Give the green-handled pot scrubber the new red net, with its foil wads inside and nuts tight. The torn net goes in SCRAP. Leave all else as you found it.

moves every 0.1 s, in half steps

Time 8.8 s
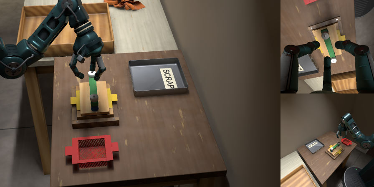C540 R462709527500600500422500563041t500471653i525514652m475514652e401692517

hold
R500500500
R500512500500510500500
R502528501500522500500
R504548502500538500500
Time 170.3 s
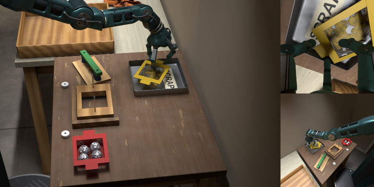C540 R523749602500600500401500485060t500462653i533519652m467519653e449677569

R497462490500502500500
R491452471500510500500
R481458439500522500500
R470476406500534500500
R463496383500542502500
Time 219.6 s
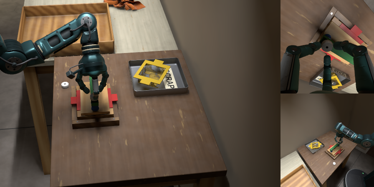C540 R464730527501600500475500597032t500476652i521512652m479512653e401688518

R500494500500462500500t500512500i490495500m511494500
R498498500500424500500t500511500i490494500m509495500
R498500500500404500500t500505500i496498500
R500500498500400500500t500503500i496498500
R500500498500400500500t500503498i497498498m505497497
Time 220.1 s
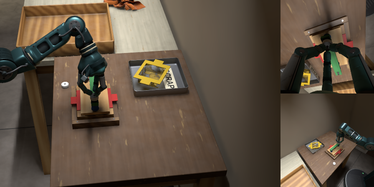C540 R464729528500600500424500565010t500487653i512507652m489506653e394694514

R500500498500400500500t500501500i498499500m501499500
R500500500500400500500t500502499i497498499m503498498
R500500500500406498500t500505498i493496497m507496497
R500500498502438498500t500500501i500500501m499501501
Rt500498501
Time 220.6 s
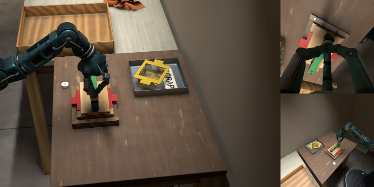C540 R464729527500600500401500490002t500490652i508505652m492504652e389697507

R500500500
hold
R500502502t500497500i502501500m497502500
R500512500i502501500
R500522500500508500500i502501500
R498518498500550502500
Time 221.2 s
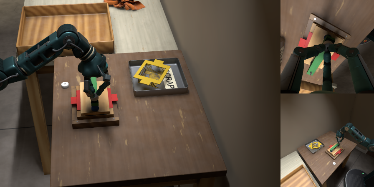C540 R465731527501600501400501492010t500486652i511506652m489507652e388698507

R498516500500594502500
R500514502498620502500i503502501
R500514502498626502500
R500514502498628502500i504502502m498501502
R500512500498620502500
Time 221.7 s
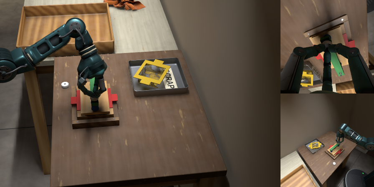C540 R464731527501600501436499577009t500486652i510506651m489506651e395693514

R500500500498578502500t500503499i499500500m501499500
R500490500498524502500t500507497i494496497m506496497
R500490500498458502500t500511495i489494494m511494494
R498492500500408500500t500499501i503502502m497502502
R496498498500380500500m495503503
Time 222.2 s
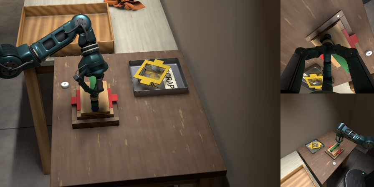C540 R465730528499600500438499578000t500491650i507504650m493504650e396692515

R498498498500376498500
R500500500500374498500
R502502500500384498500
R502512498500424498500
R500522498500476500500
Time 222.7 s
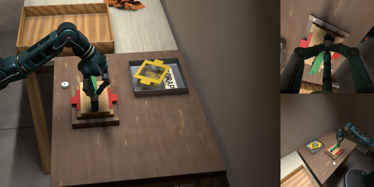C540 R465730527500600500400500492011t500486653i512507652m488507653e388698507

R498518500502544502500
R498516500500596502500
R500516502500622502500
R500514502498628502500
R500514502498628502500i502501502m498501502
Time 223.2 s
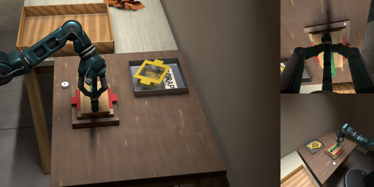C540 R464731527500600501421500561009t500486653i510506651m489506652e393694513

R500512502498622502500i503501502
R500502502498580502500
R500492502498526502500t500500499i503502502m497502501
R500490500498460500500m496502502
R500492500500408500500m498501501
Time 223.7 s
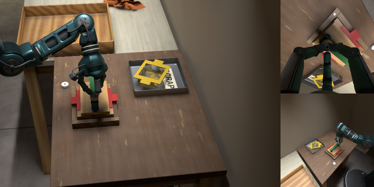C540 R465730528500600501454499589012t500486652i513507653m487507653e399690516

R496498498500382500500i499500500m501500500
R498498498500376498500
R500500498500374498500t500500501i499499499
R502502498500382498500
R502512498500424498500
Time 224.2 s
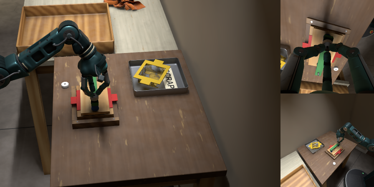C540 R464730527500600500400500503011t500486653i512507652m488507653e389697508

R500522500500478498500
R498518502500544500500
R498516500500594502500
R500516500500622504500
R502514500500628502500
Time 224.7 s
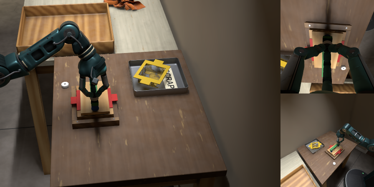C540 R464731527500600501409500542009t500486653i510506651m490506652e391696511

R502514500498630502500i502501502
R500512500498622502500i503501502m497501502
R500502500496580502500
R500492500496526502500m497502502
R500490500498460500500i503502503
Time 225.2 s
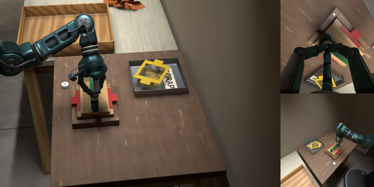C540 R464730527500600500464500593011t500486653i512507653m488507653e400690517

R498494500500408500500i501501501
R496498498500382500500i499500499m500500499
R498498498500374498500m501499499
R500498498500374498500
R502502498500382498500
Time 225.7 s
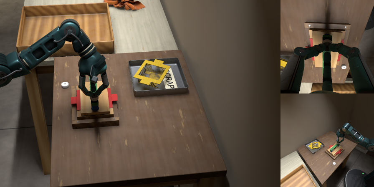C540 R464730527500600500403500523011t500486653i512507652m488507653e390697510

R502512500500424498500
R500522500500478500500
R498518500500544502500
R498516500500596502500
R500516502500622502500
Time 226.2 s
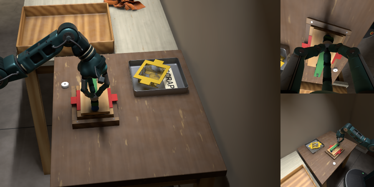C540 R464731527500600501402500521009t500486653i511506651m489506651e389697509

R500516502500628502500i502501502
R500514502498628502500m499501502
R500512502498622502500
R500502502498580502500m498501502
R500492500498526502500i503502503
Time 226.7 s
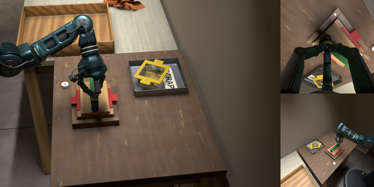C540 R464731527501600501460499592009t500486653i510506652m489506652e399690517

R500492500498460500500t500500499i503502502
R500494500498408500500
R496498498500380500500i500500499m500500499
R498496498500374498500i499499499
R500500498500374498500
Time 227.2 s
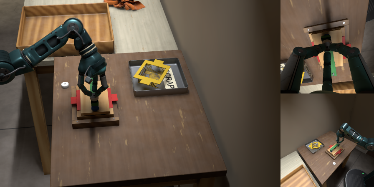C540 R464730528499600501410499544012t500486652i513507653m488507653e392695511

R502502498500384498500
R502512498500424498500
R500522500500478500500
R498518500500544502500
R498516502500594502500
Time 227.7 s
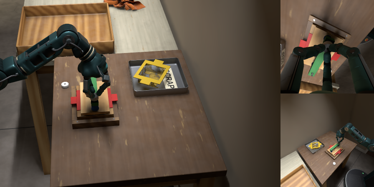C540 R465731527501600500400501494011t500486652i512507652m488507652e389697508

R498516504500622502500t500500501m500500501
R500516504500628502500
R500516504500630502500i502501501
R500516502498622502500i502501502
R502514502496580502500i503502502m499501502
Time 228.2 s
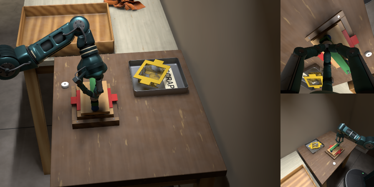C540 R464731527501600502453499588009t500486653i510506651m489506652e398691516

R502514502496534502500
Rm498501502
Rm497502502
R500512500i504502503
R500504500t500501499m496502502
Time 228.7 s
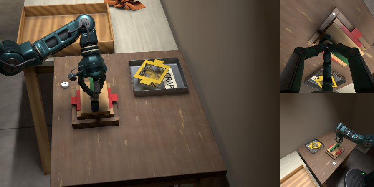C540 R464731527500600500466500594009t500486653i511506651m490506652e400689517

R500494500500494500500m496503503
R500492500500452500500i505503503
R498494500500406500500m498501501
R496498498500380500500i499500499m501499499
R496498498500376498500i497499498m502499498
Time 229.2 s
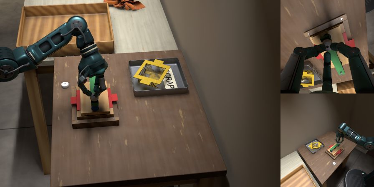C540 R464730528499600501422499563014t500487652i515508654m487508654e394694513

R500500498500376498500
R502502498500384498500t500499501
R502512500500424498500
R500520500500476498500
R498516500500544500500
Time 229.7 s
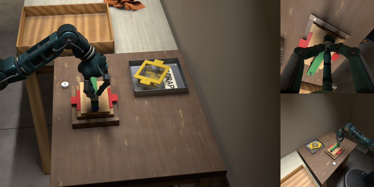C540 R465731527501600500400501491011t500486653i512507652m488507652e388698507

R498516500500596502500
R500516502500622502500
R502514502500628502500
R502514502500628502500i502501502m499501502
R502512502498622502500
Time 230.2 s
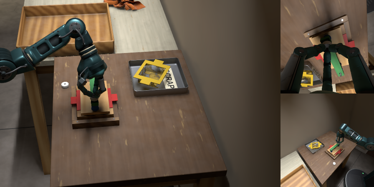C540 R464731527501600501436499577009t500486653i511506651m489506651e395693514

R502502502498580502500i502501502m498501502
R502494502498526502500i503502502
R500492502498458500500i503502502m497502502
R498494500498408500500m498501501
R496498498500382498500i499500500m500500499
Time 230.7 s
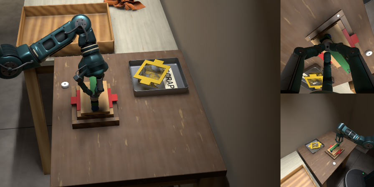C540 R465730528499600500438499578013t500486653i513508654m487507654e396692515

R498498496500376498500i499499499
R498500498500376498500
R502502498500382498500
R502512500500424498500
R502520500500476500500
